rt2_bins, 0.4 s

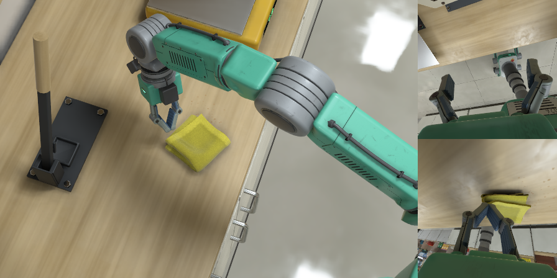R 603 -354 61, -26 33 -91, -62 -78 -11, 0. L 496 188 349, 0 0 -100, 0 -100 0, 116. Base. Camera 321 190 1377, 13 -38 -92, -93 -37 2

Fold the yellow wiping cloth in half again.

0 99 122 120 75 83 178 171 128 129 128 128 128 128 0 128 128 128
